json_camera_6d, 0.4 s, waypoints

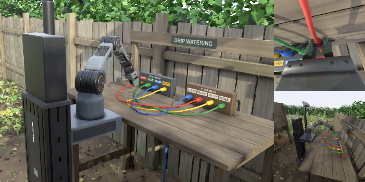R -19 -55 1903, 31 79 53, -67 -22 71, 24. Base. Camera 484, 4 -97 -25
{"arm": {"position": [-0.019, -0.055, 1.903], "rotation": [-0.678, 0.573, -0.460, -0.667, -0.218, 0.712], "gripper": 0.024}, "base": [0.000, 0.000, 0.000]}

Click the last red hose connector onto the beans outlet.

{"arm": {"position": [0.006, -0.064, 1.921], "rotation": [-0.664, 0.578, -0.474, -0.684, -0.213, 0.698], "gripper": 0.001}, "base": [0.001, 0.000, 0.001]}
